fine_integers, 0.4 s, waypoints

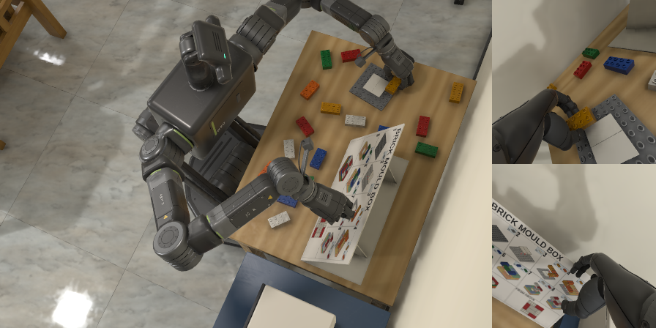R 509 -82 313, 0 0 -100, 97 26 0, 54, tips 15 12 124, 23 81 125, 6 81 125, -10 40 66, -22 39 59. L 399 447 28, 1 -1 -100, -100 3 -1, 25, tips 15 -26 124, 24 -66 125, 6 -67 125, -10 -42 56, -22 -42 51. Base. Camera 752 -407 1801, -31 19 -93, 79 59 -15
50885,-8190,31285,19117,24874,-2,5437,1484,1197,12429,2348,8133,12509,582,8133,12530,-983,4019,6600,-2164,3935,5937,39923,44741,2849,-21875,22520,-283,2524,1490,-2620,12386,2372,-6637,12507,590,-6651,12488,-1000,-4248,5602,-2196,-4223,5081,0,0,0

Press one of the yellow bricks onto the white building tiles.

50876,-8213,31281,19118,24876,6,5412,1529,1180,12419,2354,8150,12510,606,8101,12503,-987,4021,6583,-2168,3952,5931,39676,44549,1130,-21822,22457,17,1063,1906,-5982,11003,2134,-4910,11925,527,-4984,11814,-1046,-4195,5668,-2144,-4181,5103,0,11,-1
